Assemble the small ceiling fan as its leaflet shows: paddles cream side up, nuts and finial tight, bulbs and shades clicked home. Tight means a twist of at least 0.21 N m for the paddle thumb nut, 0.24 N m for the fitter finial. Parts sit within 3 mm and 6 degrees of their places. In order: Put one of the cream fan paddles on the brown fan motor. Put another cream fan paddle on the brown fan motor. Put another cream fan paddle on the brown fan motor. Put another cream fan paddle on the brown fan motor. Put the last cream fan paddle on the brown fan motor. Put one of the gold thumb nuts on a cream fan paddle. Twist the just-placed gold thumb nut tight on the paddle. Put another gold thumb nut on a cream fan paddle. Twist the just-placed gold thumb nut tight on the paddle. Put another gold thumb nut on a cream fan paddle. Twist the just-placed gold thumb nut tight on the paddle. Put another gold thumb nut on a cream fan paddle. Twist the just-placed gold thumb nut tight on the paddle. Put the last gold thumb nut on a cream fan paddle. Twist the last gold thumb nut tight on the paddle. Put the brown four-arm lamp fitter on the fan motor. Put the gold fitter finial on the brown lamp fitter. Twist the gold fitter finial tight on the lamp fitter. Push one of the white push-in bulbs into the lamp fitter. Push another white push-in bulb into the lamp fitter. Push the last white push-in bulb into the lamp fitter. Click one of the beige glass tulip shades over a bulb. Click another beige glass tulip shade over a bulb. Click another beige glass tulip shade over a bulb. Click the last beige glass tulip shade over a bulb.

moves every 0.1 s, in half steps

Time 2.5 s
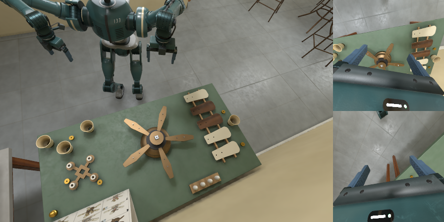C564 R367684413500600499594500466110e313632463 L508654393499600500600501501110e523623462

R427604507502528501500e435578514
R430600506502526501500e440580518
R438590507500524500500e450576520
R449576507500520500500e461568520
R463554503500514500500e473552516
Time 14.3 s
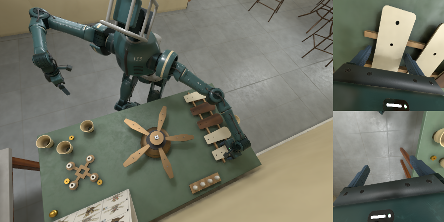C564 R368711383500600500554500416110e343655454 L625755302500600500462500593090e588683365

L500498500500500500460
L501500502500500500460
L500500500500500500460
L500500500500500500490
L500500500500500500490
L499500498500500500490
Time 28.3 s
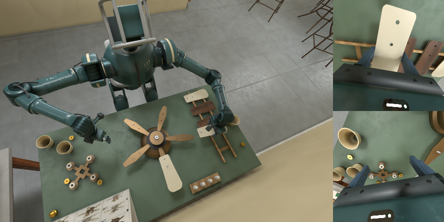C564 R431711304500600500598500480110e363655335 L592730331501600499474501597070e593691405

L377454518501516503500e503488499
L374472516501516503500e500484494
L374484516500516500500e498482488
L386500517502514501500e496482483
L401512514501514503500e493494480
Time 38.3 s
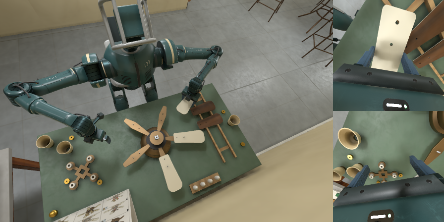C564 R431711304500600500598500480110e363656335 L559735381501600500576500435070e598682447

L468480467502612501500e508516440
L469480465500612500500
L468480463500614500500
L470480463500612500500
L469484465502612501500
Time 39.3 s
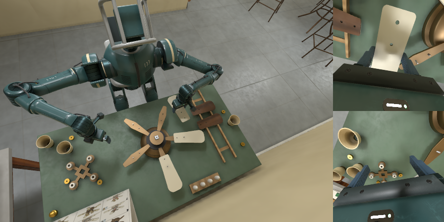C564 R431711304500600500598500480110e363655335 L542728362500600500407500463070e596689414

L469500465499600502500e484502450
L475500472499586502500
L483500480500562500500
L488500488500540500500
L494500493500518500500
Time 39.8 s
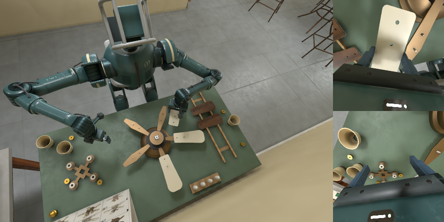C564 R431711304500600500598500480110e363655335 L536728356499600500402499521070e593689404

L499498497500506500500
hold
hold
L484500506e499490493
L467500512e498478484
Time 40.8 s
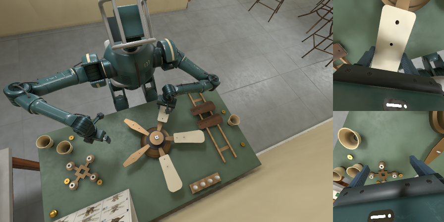C564 R431711304500600500598500480110e363656335 L519729363500600500403500523070e588688393

L487518505
L497520501
L500520500
L503522499
L501522498
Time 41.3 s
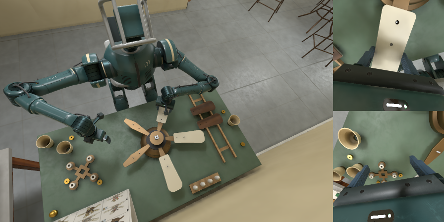C564 R431711304500600500598500480110e363656335 L518735363499600500403499523070e587691393

L500518500
L500512500
hold
hold
L500502500500500500515
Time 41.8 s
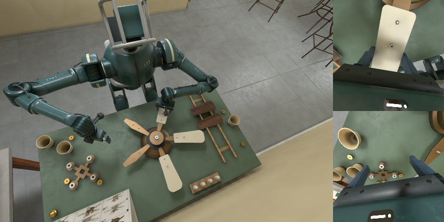C564 R431711304500600500598500480110e363656335 L518737363499600500403499523070e587692393

hold
hold
hold
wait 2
L500494500
L500490500
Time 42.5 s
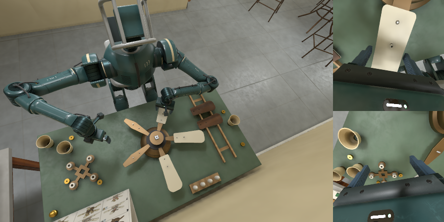C564 R431711304500600500598500480110e363656335 L518737363499600500403499523085e587692393

L500482500
L500474500500498500500
L506466500500488500500
L513464499500476500510e508466506
L527466498500452500500e517462520
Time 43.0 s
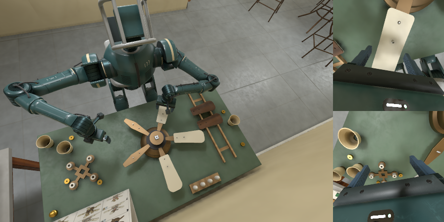C564 R431711304500600500598500480110e363656335 L520729363499600500401499514091e588688393

L540474497500430500500
L553484498500410500500
L562496498500396500500
L567506496500388500500
L569512496500386500500
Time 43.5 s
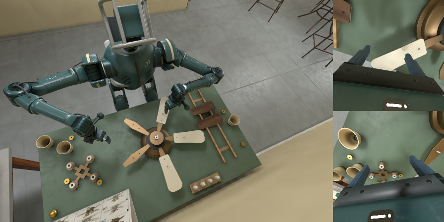C564 R431711304500600500598500480110e363656335 L534726362499600500423499437095e595684406

L569514496500388500500
L567514496500388500500
L569516496500386500500
L566516498500388500500e509494550
L568516498501388498500e506492542
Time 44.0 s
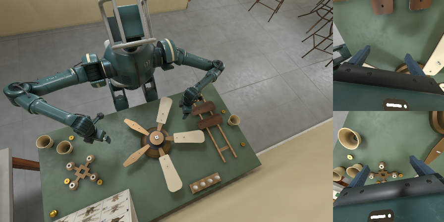C564 R431711304500600500598500480110e363656335 L551730361499600500515500401095e598685420

L567514496501388498500
L567516496500388500500
L569514496498386499500
L568514498498388499500
L567514496500388500500
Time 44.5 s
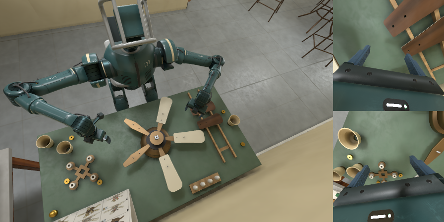C564 R431711304500600500598500480110e363656335 L569734360499600500592500462095e599684429

L567516496500388500500
L567516496500388500500e500496515
L566514498500388500500e501492513
L566514498501388498500
L567514496499388497500
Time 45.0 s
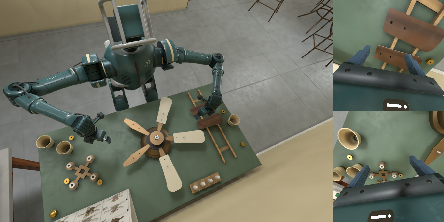C564 R431711304500600500598500480110e363656335 L587738358499600500581501559095e599684433

L567516496498386499500
L567514496500388500500
L566514498500390500500
L558512496500402500500
L551510498499416497500
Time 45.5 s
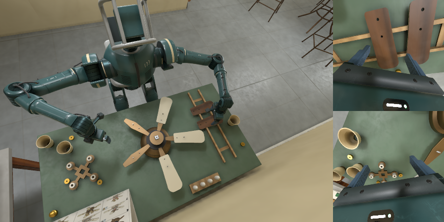C564 R431711304500600500598500480110e363656335 L604742357499600500494500600095e599686433

L536506498499438497500
L522504499500460500500
L512502498500482500500
hold
hold
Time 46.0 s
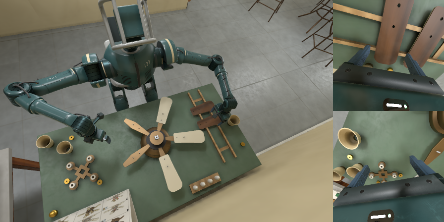C564 R431711304500600500598500480110e363656335 L610743356500600500462500593095e599686431

hold
L500510500
L500522500
L500542500e500502496
L500552500
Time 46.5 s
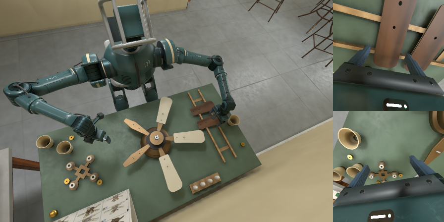C564 R431711304500600500598500480110e363655335 L610749356500600500463500593095e599687431

L500546500
L498532499
L500516500
L500506500
hold
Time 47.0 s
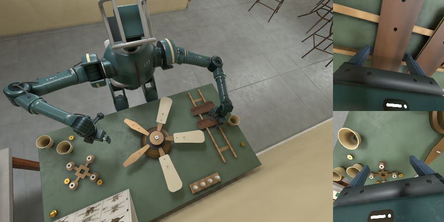C564 R431711304500600500598500480110e363655335 L610755356500600500463500593095e599688430

L500500500500500500460
L500500500500500500460
L500500500500500500460
L500500500500500500460
L500500500500500500490
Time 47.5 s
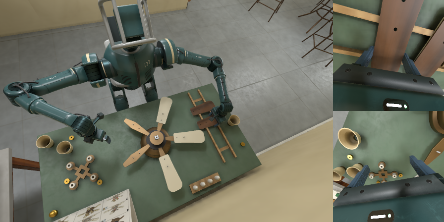C564 R431711304500600500598500480110e363655335 L610755356500600500463500593076e599688430

L500500500500500500490
L500500500500500500490
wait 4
R514498504503504493480 L500496500
R532496511506508485500 L500490500
R559492520514514471500 L500480500
R584488527522520459500 L498474499
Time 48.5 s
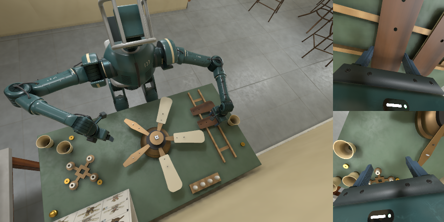C564 R440710307515599506595487473090e363656335 L610753356500600500463500593076e599688431

R608484532530526450500 L489464495496500505500
R627480538537528442500e513512484 L475456492492502510500
R633476541543528438500e514516482 L452448484485504520500
R634472542548528438500e518522477 L428442476479506530500
R631470540551526441500e526534470 L404434466472508540500
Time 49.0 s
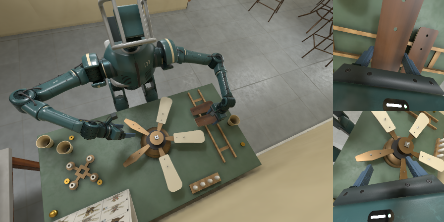C564 R473704317565571528570459441090e367660330 L598740352483598487465506593076e599685434

R629470539553524442500e533546464 L386430461466510549500
R627468538555518443500e541558459 L376432459465510552500
R623468537556514443500e554578455 L372434459466510555500
R609472531551510450500 L370436458466510555500
R589476525544508458500 L370436458466510555500
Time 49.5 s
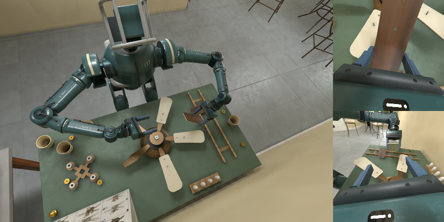C564 R504696326590517539543467416090e380676319 L565722342440571465467518593076e599686437

R562480518532506470500 L369438460468510556500
R538488512521502481500 L369440460469512558500
R517494505509502489500 L371444461469512558500
R506498502 L373448462471510557500e491548459
L384456466476508553500e483564454
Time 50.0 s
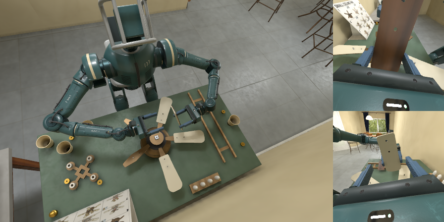C564 R511694328592500538537473411090e386689317 L531707333411522460465525590076e597695430

L403466472480506543500e471584455
L434480481487504531500e468580467
L457488488491502520500e473560478
R500500500 L478494495496502509500e485532489
hold
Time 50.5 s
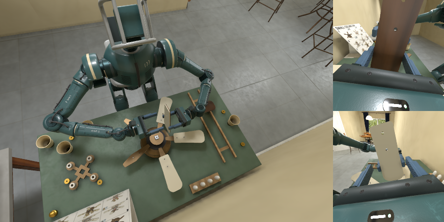C564 R511694328592500538537473411090e386690317 L518702329408500461463525589076e591711423

L500500500
hold
hold
R506500502
R515500506
R528500512500498500500
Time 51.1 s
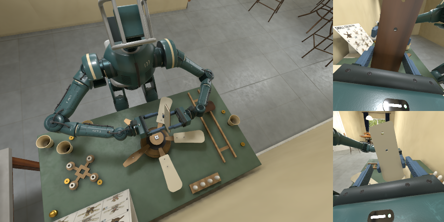C564 R513694329592500539537473411090e388690317 L518702329408500462463525589076e591711422

R537500516
R541500517
R541500517
R531500513
R520500509
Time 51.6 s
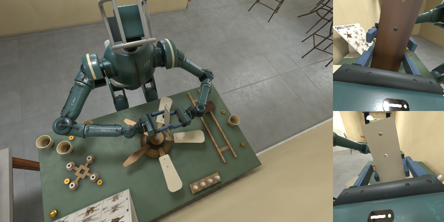C564 R523694333592500539538473412090e397691314 L518702329408500462463525589076e591711422

hold
R502500501
hold
R500500500500500500460
R500500500500500500460
R500500500500500500460
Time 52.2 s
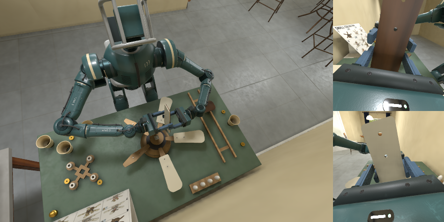C564 R523694333592500539538473412078e398691314 L518702329408500462463525589076e591711422

R500500500500500500460
R500500500500500500460
R500500500500500500490
R500500500500500500490
R500500500500500500490
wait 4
L500500500499500502516
hold
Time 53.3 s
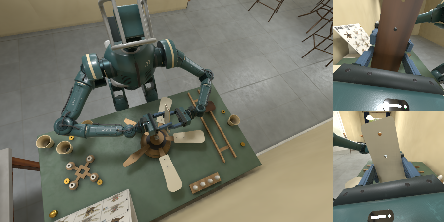C564 R523694333592500539538473412070e398691313 L518702329408500462463525589077e591711422

hold
hold
hold
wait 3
L504500502
L509500504e499504508
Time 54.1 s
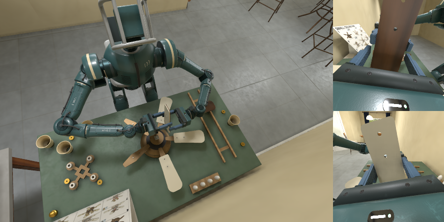C564 R523694333592500539538473412070e398691313 L519702330408499462463525589092e591712423

L518500508e496510514
L525500513501500498500e499504517
R498500499 L539508521503500493500
L551516528508500486504
R494500500 L569530542518498473500
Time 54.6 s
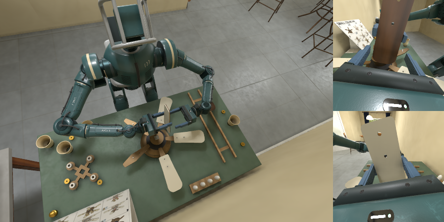C564 R523694333592500539538473412070e398691314 L529705335408508461464524590096e592710429

R490500498 L581544554525498461500
R483496493498500504500 L596556566530498450500
R476492485495498511500 L605566575536496441500
R460488477487498525500e468400499 L610568579539494438500
R442486467482498538500 L614568580539494438500
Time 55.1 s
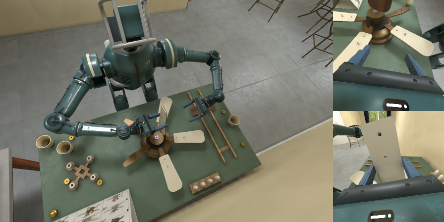C564 R516692329591514540542473413070e393681314 L556721353426560468470512594096e597690445

R425494456476498551500e459356524 L615566581537492438500
R414514446472496562500e471368533 L617564582536492435500
R406542441469496569500 L619564583536490435500
R402566439468498571500 L618560580534490434500
R402582439467498573500 L607554576530490439500
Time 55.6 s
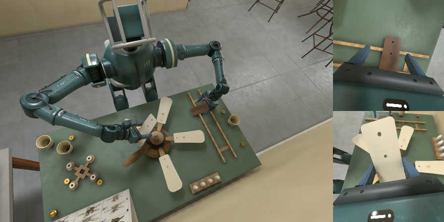C564 R492701315566569530557480420070e386650321 L586737374475596489466502594096e596680455

R402588439466496570500e520462509 L590544564524492449500
R400590438466496570500e519494495 L566530545517494464500
R400586438467498568500e523508488 L541518526512496477500
R409574444470498561500e523510486 L519510512
R424560453475496550500e521514485 L507504505502500496500
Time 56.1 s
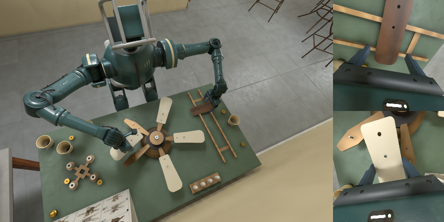C564 R467722300515599507566495425070e391647321 L599743382498600499462500592096e595677457

R445544466482496538500e518512488
R465528479487498525500e515510491
R484514491e507508494
hold
hold
hold
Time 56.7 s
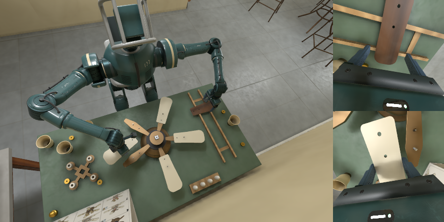C564 R460727296500600500567500426070e393649319 L599743382499600499462500593096e595677457

R510500487
R521500470499500502500
R537500448
R548502433
R542506437
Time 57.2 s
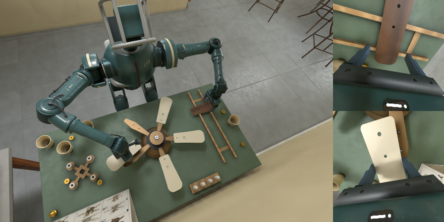C564 R467727286499600500567501426070e402651316 L599743382499600499462500593096e595677457

R532510455
R516514477
R506516492
R501520498
R500522500
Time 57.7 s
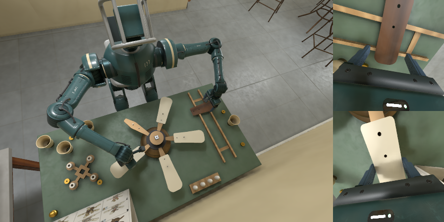C564 R471731280499600499567500426070e408655314 L599743382499600499462500593096e595677457

R500522500
R499522502
R499522502
R500514500
hold
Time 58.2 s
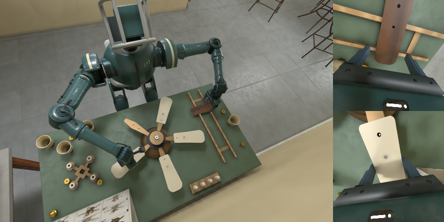C564 R471735280499600499567500426070e409657313 L599743382499600499462500593096e595677457

hold
R500502500
R500496500
R500486500e503488503
R503476497500500500500
R516470487
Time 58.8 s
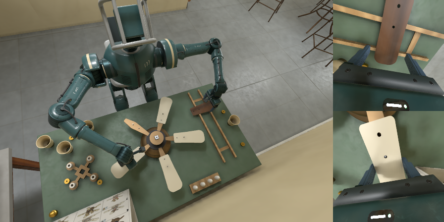C564 R472732280498600500567501426070e409655314 L599743382499600499462500593096e595677457

R533470473
R553474457
R560482449
R553490457
R538494471
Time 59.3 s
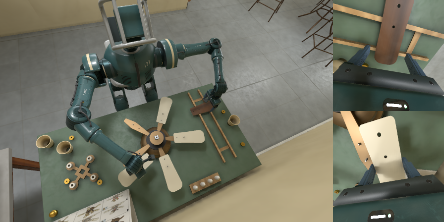C564 R484727269499600500567501426070e424659313 L599743382499600499462500593096e595677458

R520496484
hold
hold
hold
R487500510499500502500
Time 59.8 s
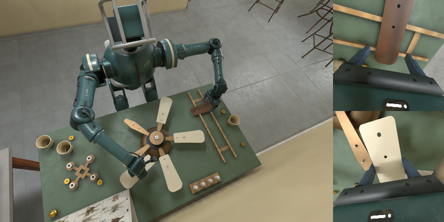C564 R486727268499600499567500426070e428660313 L599743382499600499462500593096e595677458

R471500522497500503500
R450498537496500505500
R438500550496500505500
R444504546496500505500e438468508
R458510532498500506500
